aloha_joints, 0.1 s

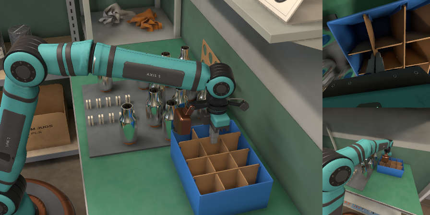R joints 15 16 85 0 79 164, 790 -201 114, 0 0 -100, 1 -100 0, 2. Base. Camera 389 -1082 937, 20 78 -59, 97 -25 0
[0.269, 0.278, 1.481, 0.000, 1.383, 2.864, 0.02, 0.000, 0.000, 0.000]

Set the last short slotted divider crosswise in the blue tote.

[0.269, 0.278, 1.500, 0.001, 1.364, 2.864, 0.00, 0.000, 0.000, 0.000]
